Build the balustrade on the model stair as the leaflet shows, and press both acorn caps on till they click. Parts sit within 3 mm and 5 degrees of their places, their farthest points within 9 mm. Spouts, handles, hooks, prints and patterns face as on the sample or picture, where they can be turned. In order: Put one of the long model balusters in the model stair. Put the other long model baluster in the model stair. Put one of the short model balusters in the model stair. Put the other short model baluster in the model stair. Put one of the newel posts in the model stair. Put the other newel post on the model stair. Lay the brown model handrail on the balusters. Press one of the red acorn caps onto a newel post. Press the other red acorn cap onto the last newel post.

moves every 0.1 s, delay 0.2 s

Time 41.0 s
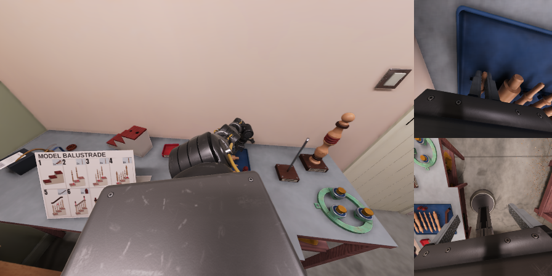C541 R601552211500600500513500401110e577486154 L547687420474597503490500401009e521605368 E583541

L499474500
L500477500
L500485500
hold
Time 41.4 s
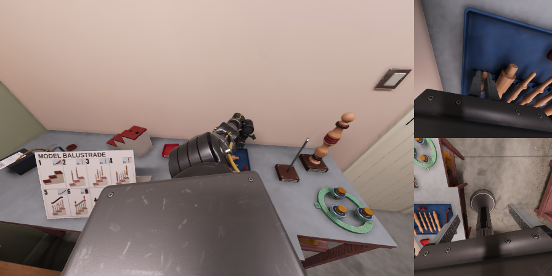C541 R601552211500600500513500401110e577485154 L547677420474597503490501401009e521602370 E583541

hold
hold
L509494499
L520488498500500499500
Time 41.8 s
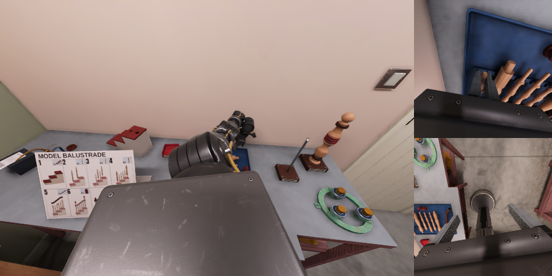C541 R601552211500600500513500401110e577485154 L547675420474597503490500401009e521601370 E583541

L532481497500500498500
L539477496501500498500
L545472494501500498500
L548470492501499497500
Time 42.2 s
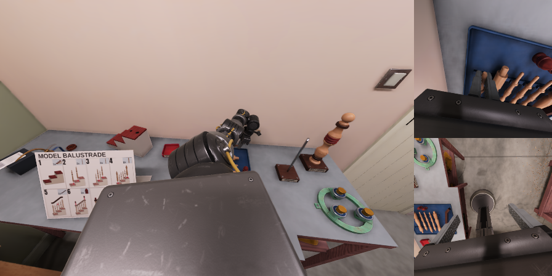C541 R601552211500600500513500401110e577485154 L558669419476597503490501401009e528597370 E583541

L548468490501499496500
L547467489501500496500e528485492
L546465488500500497500e527485491
L545465486500500497500e527482491
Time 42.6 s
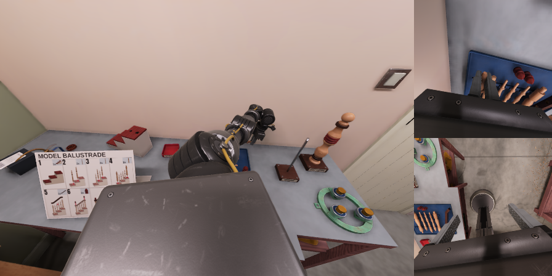C541 R601552211500600500513500401110e577485154 L578656416481598504491503400009e540590368 E583541

L545464485501500496500e526477492
L544465485501500497500e525474492
L543464484500500497500e525472491
L542463482500500496500e524468491
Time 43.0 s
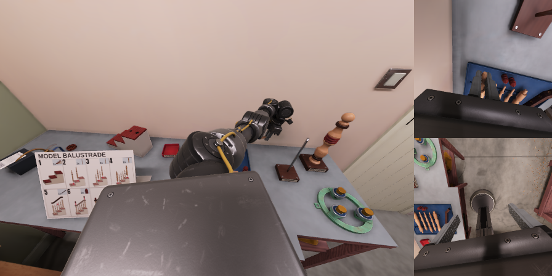C541 R601552211500600500513500401110e577486154 L594643411485599505491504400009e548584365 E583541

L541462481501500496500e522468490
L539462480501499497500
L539462477500500497500e520470486
L538463475500500497500e520471484
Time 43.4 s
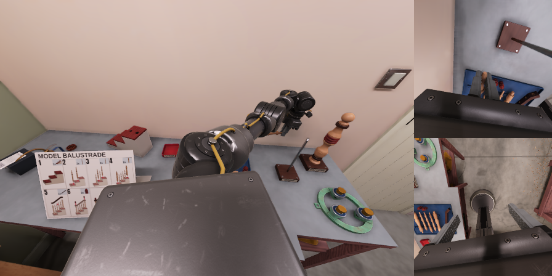C541 R601552211500600500513500401110e577485154 L613626403489599506492505400009e561569360 E583541

L536463472500500497500e519471483
L534464469500499497500e519473482
L532468466e518475480
L532472462500500498500e517475478
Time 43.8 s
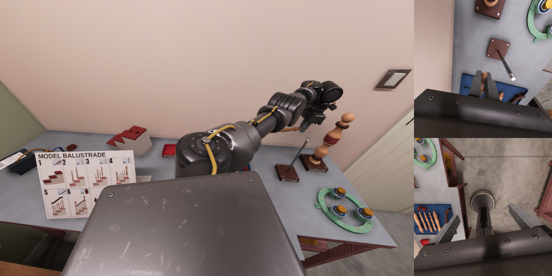C541 R601552211500600500513500401110e577486154 L628611392494600505493505400009e569557353 E583541

L532479457499500498500e517482476
L531485453498499498500e516487475
L529495450497499498500e516499475
L528502448497500497500e515507476
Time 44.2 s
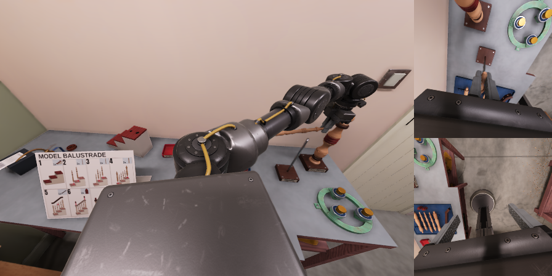C541 R601552211500600500513500401110e577485154 L642602375496600504493504400009e576549343 E583541

L525509448496500497500e514513477
L522514449496500498500e514515477
L518516453496499498500
L514516458496500498500
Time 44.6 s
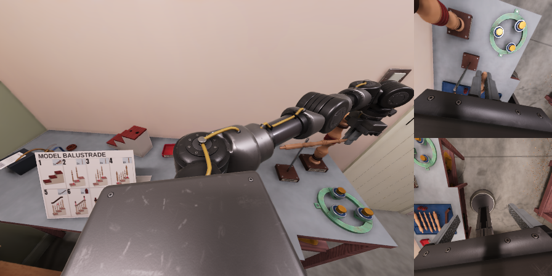C541 R601552211500600500513500401110e577486154 L652605354500600499494499400009e582554333 E583541

L510512466497500498500
L506509474498500499500
L503505485
L501502495499500500500
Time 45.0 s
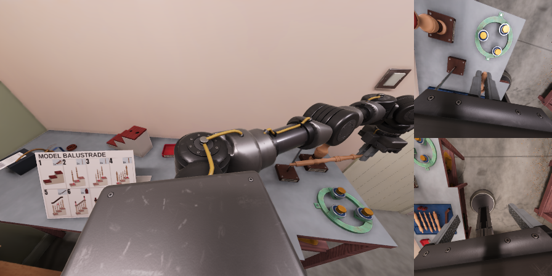C541 R601552211500600500513500401110e577486154 L657610339502600496494496400009e585557327 E583541

L500500500
hold
hold
B496500500
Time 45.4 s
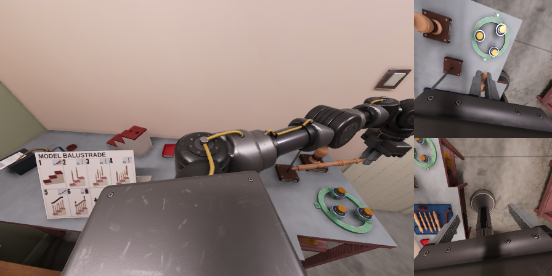C541 R601552211500600500513500401110e577486154 L658611338502600495495495400009e585558326 E583541

B483500500
B467500500
B455500500
B451500500
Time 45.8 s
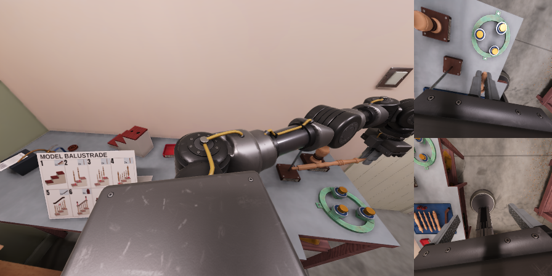C541 R601553211499600500513500401110e576485154 L657612338501600495495495400009e584558326 E583541

B454500499
B464500499
B481500500
B495500505
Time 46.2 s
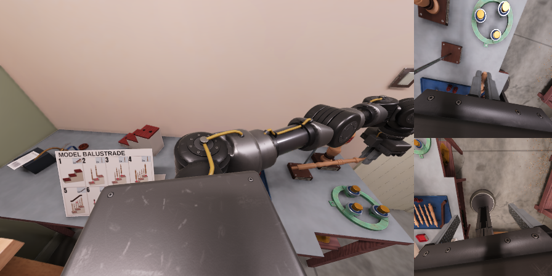C541 R601551211501600500513500401110e581485154 L659608338503600495494495400009e589558327 E583541

B502500516
B502500530
R497499505500499500500 L497499503 B501500544
R485495504 L487493504 B500500555
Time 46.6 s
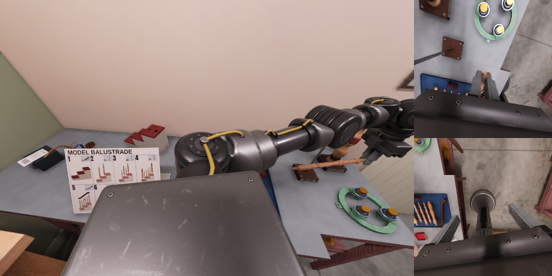C541 R601554211499600500513500401110e573486154 L656612338501600495495495400009e581558327 E583541

R483495502 B499500565
L488496501 B499500571
B499500575
B500500574
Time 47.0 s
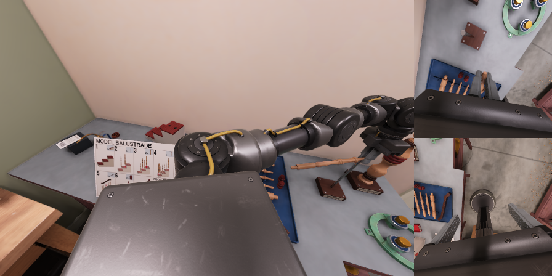C541 R601552212500600500514500401110e578485153 L657610338503600495495495400009e586557327 E583541

R510504499 L508505498 B501500570
B501500565
B500500557
B500500548
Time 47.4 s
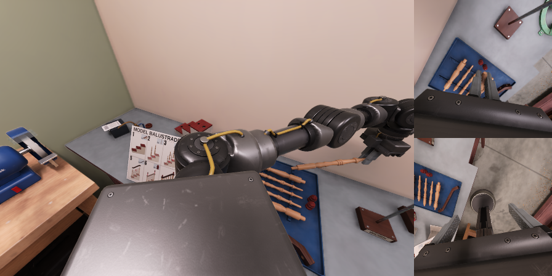C541 R601553212499600500513500401110e575486154 L657611338502600495495495400009e583558327 E583541

R494498499 L495496499 B500500534
R499500496500501500500 L500498496 B500500520
R504502494
L505501494
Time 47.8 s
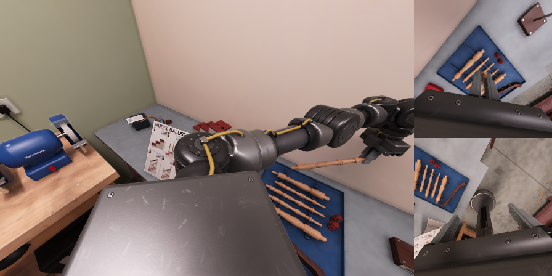C541 R601552212500600500513500401110e578486153 L658610338503600494494495400009e586558326 E583541

hold
R498499500
hold
hold
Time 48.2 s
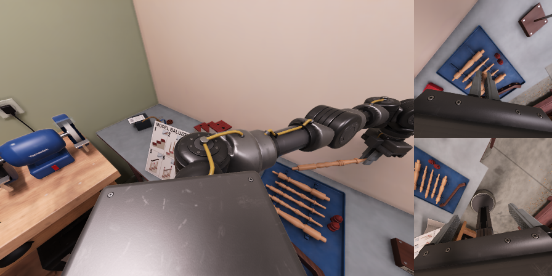C541 R601553212500600500512500401110e576486154 L658611338502600495494495400009e584558327 E583541

hold
hold
hold
hold
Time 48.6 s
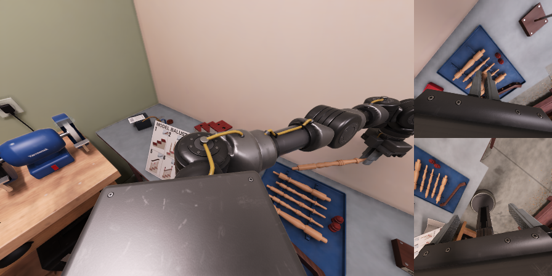C541 R601552211500600500513500401110e577486154 L658611338502600495495495400009e585558326 E583541

E499500
E486500
E460502
E432504
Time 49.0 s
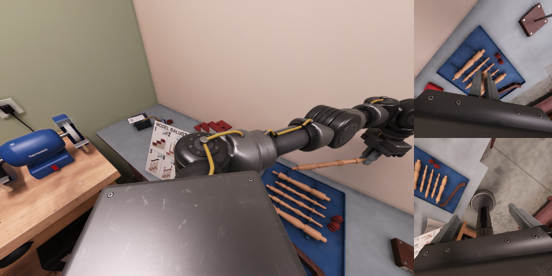C541 R601552212500600500513500401110e577486154 L657611338502600495495495400009e585558327 E583541

E417506
E424506
E449504
hold
